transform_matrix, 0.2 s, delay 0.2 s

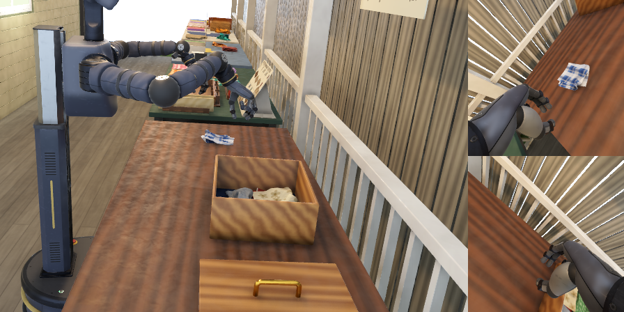R 585 -231 235, -1 0 -100, 100 -3 -1, 32, tips 15 23 124, 24 71 125, 6 70 125, -10 40 66, -21 39 60. L 504 400 186, -1 0 -100, -82 58 1, 21, tips 16 -29 124, 23 -65 125, 7 -65 125, -10 -40 66, -21 -39 60. Base. Camera 192 -1923 686, 21 92 -33, 98 -19 8
right matrix: 0.033 0.999 -0.007 0.585 0.999 -0.033 -0.004 -0.231 -0.004 -0.006 -1.000 0.235; gripper: 0.032; thumb: 0.015 0.023 0.124; index: 0.024 0.071 0.125; middle: 0.006 0.070 0.125; ring: -0.010 0.040 0.066; little: -0.021 0.039 0.060
left matrix: -0.577 -0.817 -0.007 0.504 -0.817 0.577 0.000 0.400 0.004 0.006 -1.000 0.186; gripper: 0.021; thumb: 0.016 -0.029 0.124; index: 0.023 -0.065 0.125; middle: 0.007 -0.065 0.125; ring: -0.010 -0.040 0.066; little: -0.021 -0.039 0.060
base: 0.000 0.000 0.000

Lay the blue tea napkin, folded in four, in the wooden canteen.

right matrix: -0.247 0.969 0.006 0.582 0.969 0.247 0.005 -0.167 0.003 0.007 -1.000 0.222; middle: 0.006 0.071 0.125
left matrix: -0.577 -0.817 -0.007 0.505 -0.817 0.577 0.000 0.400 0.004 0.005 -1.000 0.186; middle: 0.006 -0.065 0.126; little: -0.021 -0.039 0.059
